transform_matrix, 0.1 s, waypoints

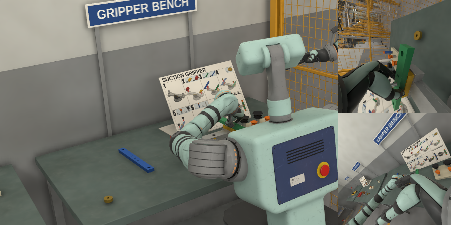R 288 -288 412, -19 97 -12, 93 14 -34, 81, tips 13 -10 103, 18 89 104, 3 89 105. L 571 -203 114, 62 0 -78, -1 100 0, 16, tips 11 -20 105, 12 -59 105, 5 -38 53. Base. Camera -855 833 845, 83 -43 -36, -49 -87 -7
right matrix: 0.311 0.930 -0.193 0.288 0.178 0.142 0.974 -0.288 0.933 -0.338 -0.121 0.412; gripper: 0.081; thumb: 0.013 -0.010 0.103; index: 0.018 0.089 0.104; middle: 0.003 0.089 0.105
left matrix: -0.782 -0.009 0.623 0.571 -0.007 1.000 0.005 -0.203 -0.623 -0.001 -0.782 0.114; gripper: 0.016; thumb: 0.011 -0.020 0.105; index: 0.012 -0.059 0.105; middle: 0.005 -0.038 0.053
base: 0.000 0.000 0.000

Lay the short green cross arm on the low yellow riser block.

right matrix: 0.310 0.931 -0.193 0.288 0.179 0.142 0.974 -0.288 0.934 -0.337 -0.122 0.412
left matrix: -0.772 -0.006 0.635 0.571 -0.009 1.000 -0.001 -0.203 -0.635 -0.007 -0.773 0.114; gripper: 0.024; thumb: 0.011 -0.013 0.105; index: 0.012 -0.065 0.105; middle: 0.005 -0.037 0.055
